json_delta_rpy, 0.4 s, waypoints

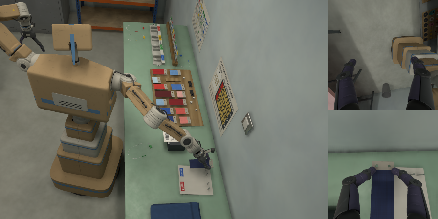R -187 -840 96, 11 -61 -78, -98 -18 0, 37, tips 0 -26 146, 0 27 147. L 288 413 235, 0 0 -100, 0 -100 0, 126, tips 0 75 146, 0 -74 147. Base. Camera -990 -480 1528, 62 -2 -79, 16 -98 15

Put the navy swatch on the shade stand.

{"right": {"position": {"x": -36.4, "y": 7.9, "z": -25.5}, "rotation": {"roll": -0.1, "pitch": 0.1, "yaw": -0.2}, "grip": 0.18, "thumb": {"thumb_x": 0.0, "thumb_y": 27.5, "thumb_z": -11.5}, "index": {"index_x": 0.0, "index_y": -41.1, "index_z": -20.1}}, "left": {"position": {"x": -0.1, "y": -0.3, "z": 0.4}}}
